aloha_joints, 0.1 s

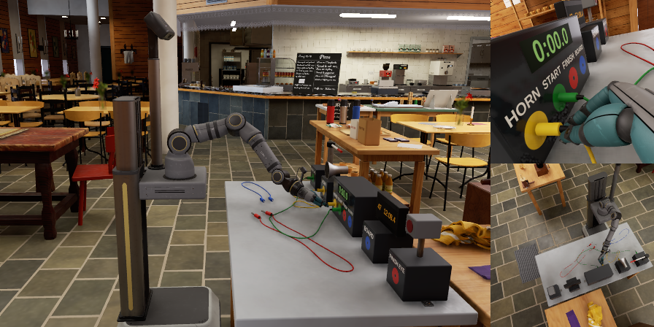R joints -5 67 -37 82 30 -20 86, 654 -277 44, 86 -2 -50, -2 -100 0, 0, tips 11 41 104, 13 49 106, 5 38 53. Torso joints 525. Base. Camera 203 -1855 588, 8 97 -23, 100 -8 2
[-0.089, 1.177, -0.649, 1.438, 0.526, -0.346, 1.502, 0.00, 0.011, 0.041, 0.104, 0.013, 0.049, 0.106, 0.005, 0.038, 0.053, 0.525, 0.000, 0.000, 0.000]

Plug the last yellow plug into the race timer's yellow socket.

[-0.079, 1.154, -0.626, 1.469, 0.486, -0.380, 1.514, 0.00, 0.015, 0.062, 0.094, 0.018, 0.024, 0.094, 0.005, 0.038, 0.053, 0.525, 0.000, 0.000, 0.000]
